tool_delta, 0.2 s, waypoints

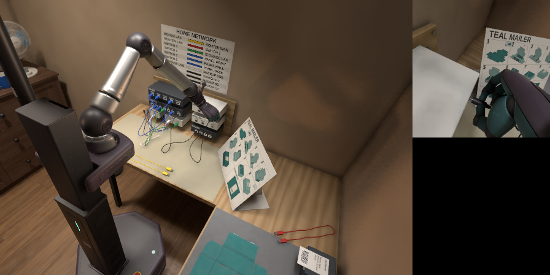R 104 790 1103, 13 96 26, 90 0 -45, 0, tips 17 35 106, 19 55 109, 6 45 63, -10 43 56, -22 42 51. Base. Camera 997, 6 64 76, 100 -9 0

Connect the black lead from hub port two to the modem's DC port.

R508498502499500504501t503520487i504481486m500500500r500500500l501499501 B500500500
